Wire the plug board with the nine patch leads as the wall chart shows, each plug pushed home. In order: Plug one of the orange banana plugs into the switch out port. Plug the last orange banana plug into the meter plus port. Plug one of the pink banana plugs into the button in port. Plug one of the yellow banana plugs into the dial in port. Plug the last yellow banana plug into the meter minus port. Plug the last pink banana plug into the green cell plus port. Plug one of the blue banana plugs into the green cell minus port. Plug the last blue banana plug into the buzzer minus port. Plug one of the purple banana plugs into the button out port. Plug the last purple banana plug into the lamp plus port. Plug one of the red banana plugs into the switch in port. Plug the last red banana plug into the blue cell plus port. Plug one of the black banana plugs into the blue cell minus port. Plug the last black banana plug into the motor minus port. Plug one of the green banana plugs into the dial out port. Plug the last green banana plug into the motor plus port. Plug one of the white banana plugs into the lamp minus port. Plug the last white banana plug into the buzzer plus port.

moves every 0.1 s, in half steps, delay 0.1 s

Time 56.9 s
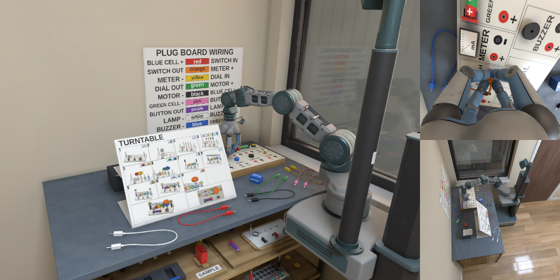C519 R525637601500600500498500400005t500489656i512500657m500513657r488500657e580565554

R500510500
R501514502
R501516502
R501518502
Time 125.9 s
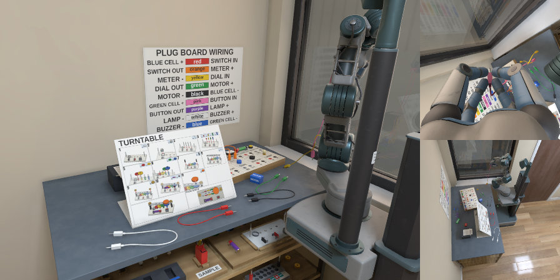C519 R629533545503566575423550460016t500482658i518500657m500518657r482500657e600548480

hold
hold
hold
hold
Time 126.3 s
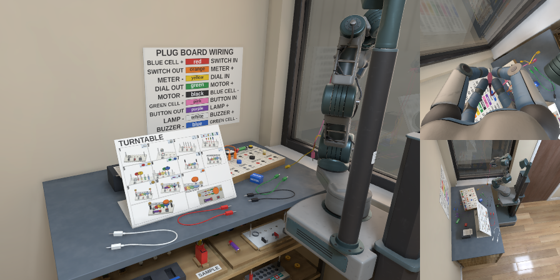C519 R629533545503566575423550460016t500482658i518500657m500518657r482500657e600548480

hold
hold
hold
hold
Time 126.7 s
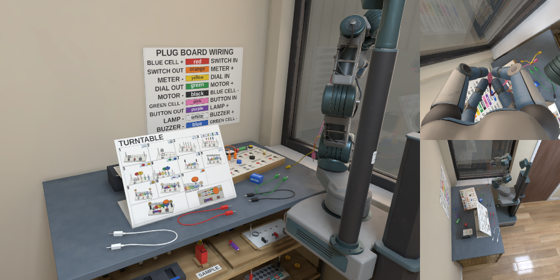C519 R629533545503566575423550460016t500482658i518500657m500518657r482500657e600548480

hold
hold
hold
hold
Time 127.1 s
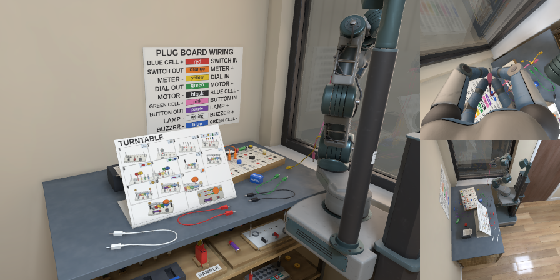C519 R629533545503566575423550460016t500482658i518500657m500518657r482500657e600548480

hold
hold
hold
hold
